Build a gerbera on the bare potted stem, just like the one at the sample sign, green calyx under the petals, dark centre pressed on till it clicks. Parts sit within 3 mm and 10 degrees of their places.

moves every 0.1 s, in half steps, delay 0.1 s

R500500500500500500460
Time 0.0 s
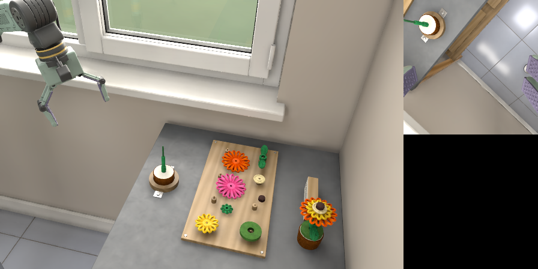C539 R434639439526596492414519452120e355617497

R509504497499498498460
R525510491497494499460
R547518482495488498460
R569526474492482494463
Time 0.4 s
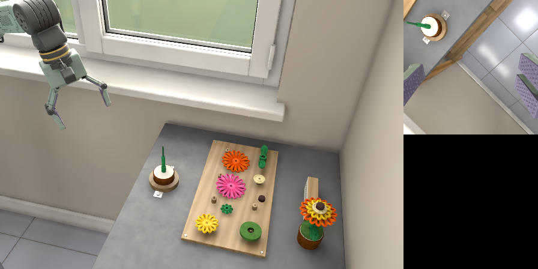C539 R438641438527596491416519450103e356617497

R586530468489480493500
R594534465488478491500
R596536464488476491500
R597536464488476489500
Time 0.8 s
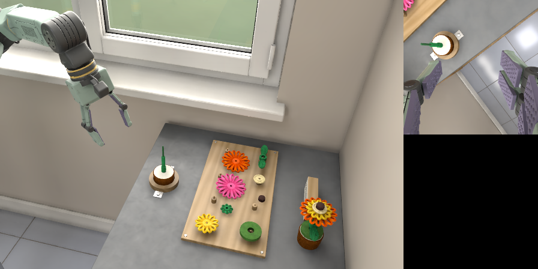C539 R456648431533594489425518436070e368615496

R597534464490476489500
R596534464490476489500
R597536462488476489500
R596536464488476491500
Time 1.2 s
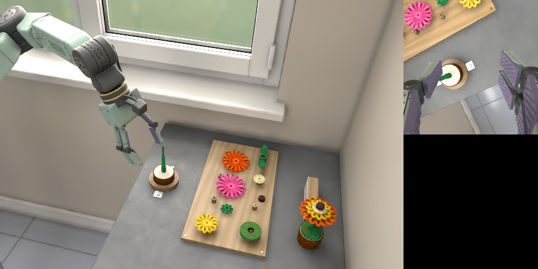C539 R476655424540591488439517423070e384614492

R596534464488476491500
R597534464488476489500
R597536464488476489500
R597536464488476489500
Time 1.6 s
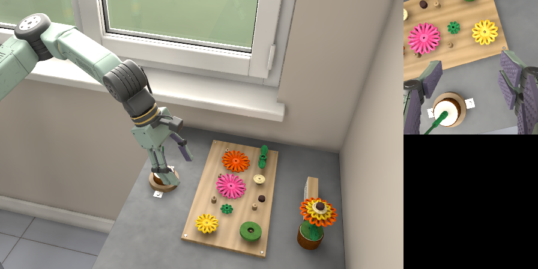C539 R496663416547587488454513412070e400615486

R596536464488476491500
R597536464488474491500
R597536464490476489500
R597536464490476489500
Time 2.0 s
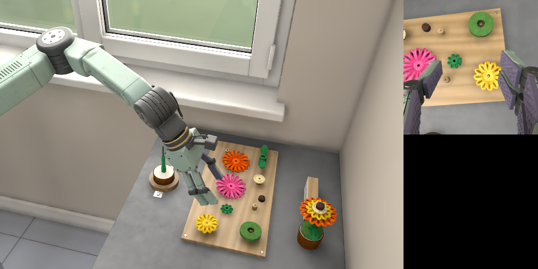C539 R517670409554584490471507405070e415620477

R594534465488476489500
R588532467488478491500
R565530475493484492500
R536528487496490495500
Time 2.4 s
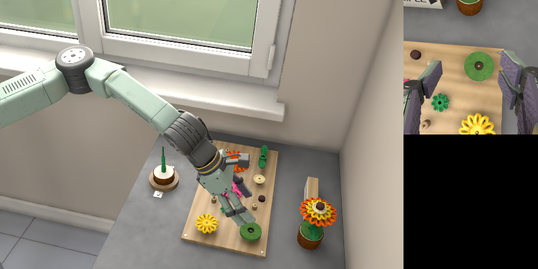C539 R536678401560580493487501401070e429626465

R513520495
hold
R502502499
hold
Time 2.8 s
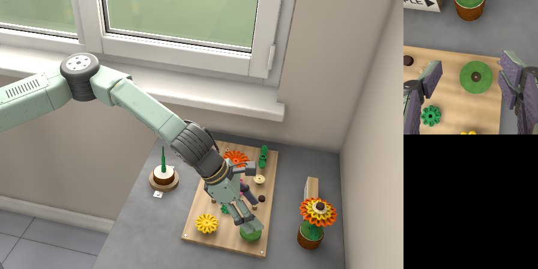C539 R539681400561579494490500401070e432629462

hold
R499508498
R497522492
R497534491500502500500
R497540491
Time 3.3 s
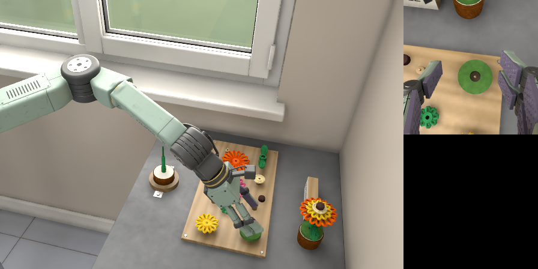C539 R538684399561579494490500401070e432630462

R497536492
R498530494
R499520498
hold
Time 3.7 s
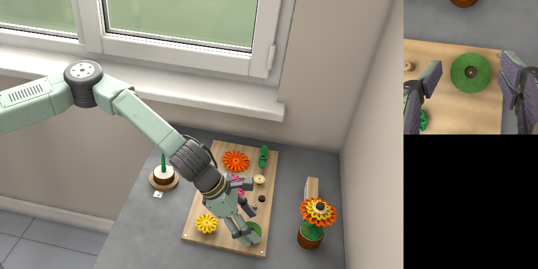C539 R538691398561579493489500401070e433634462

hold
R500498500500500500479
hold
R500500500
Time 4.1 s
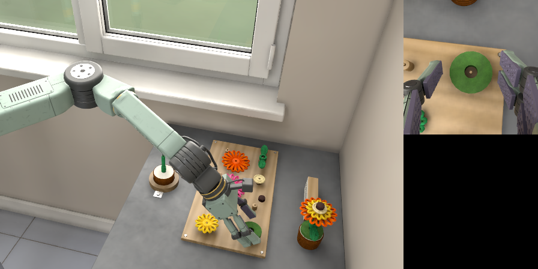C539 R538692398561579493489500401067e433635462

hold
hold
hold
hold
R500500500500500500495
